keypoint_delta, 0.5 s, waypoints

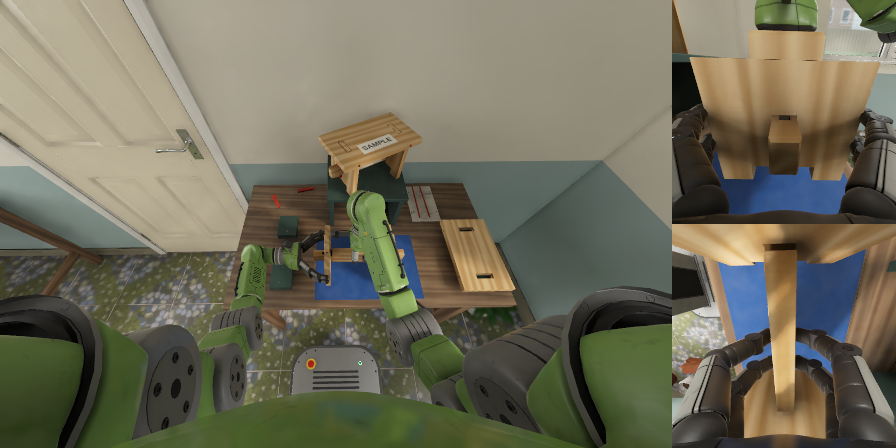R 78 692 342, 1 100 0, -1 0 100, 17, tips 18 -17 145, 18 16 145, -18 16 145, -18 -17 146. L -30 709 340, 100 -1 1, 1 -1 -100, 126, tips 18 85 139, 18 -86 139, -18 -86 139, -18 86 139. Base. Camera 833, 0 83 55, 100 0 0

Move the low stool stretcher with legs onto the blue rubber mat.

R499499500502500515502500485t500524487i500464479m500464478r500537479 L503500500500500500499500500t500501500i500498499m500498499r500502499 B500500500
